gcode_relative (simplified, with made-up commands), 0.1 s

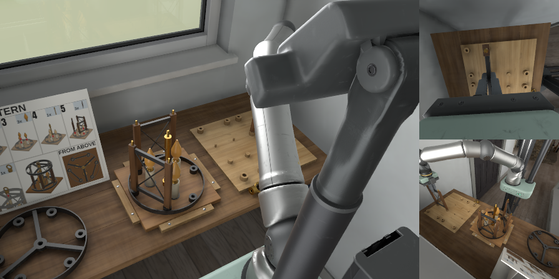R 608 -425 966, 0 -9 -100, -100 -1 0, 8. Camera -203 416 1719, 60 -44 -67, -51 -85 10

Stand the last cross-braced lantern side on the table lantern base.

G91 G1 X-0.9 Y2.3 Z11.4 A0.0 B0.1 C0.2 S0.0
